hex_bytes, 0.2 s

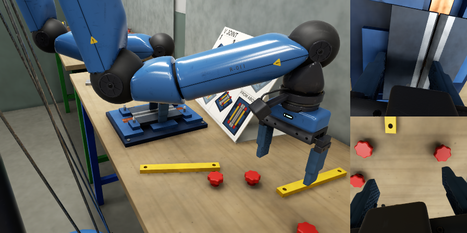R 214 322 440, 0 100 0, 59 0 -81, 94. L -53 404 823, -7 99 15, -44 -17 88, 65. Base. Camera 1303, 0 45 89, 100 -1 0

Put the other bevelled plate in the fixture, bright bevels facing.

8008008008008008000007FC7F47AE8008008004FC800800800
